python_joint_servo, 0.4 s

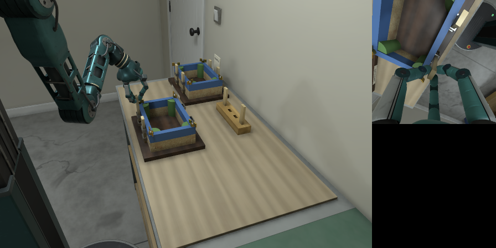R joints -64 9 112 -40 -97 -127, 318 296 173, 9 2 -100, -99 6 -9, 11, tips 0 -15 151, 11 6 151, -12 7 150. Torso joints 837. Base. Camera 202 -697 709, 26 79 -56, 95 -32 -2
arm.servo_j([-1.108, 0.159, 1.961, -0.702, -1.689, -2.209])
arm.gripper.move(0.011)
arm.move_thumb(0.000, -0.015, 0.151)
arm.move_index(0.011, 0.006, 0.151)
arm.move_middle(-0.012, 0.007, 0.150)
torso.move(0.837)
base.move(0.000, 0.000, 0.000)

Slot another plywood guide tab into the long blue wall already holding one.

arm.servo_j([-1.107, 0.140, 1.919, -0.699, -1.644, -2.168])
arm.gripper.move(0.000)
arm.move_thumb(0.000, -0.005, 0.146)
arm.move_index(0.010, -0.001, 0.149)
arm.move_middle(-0.008, -0.001, 0.147)
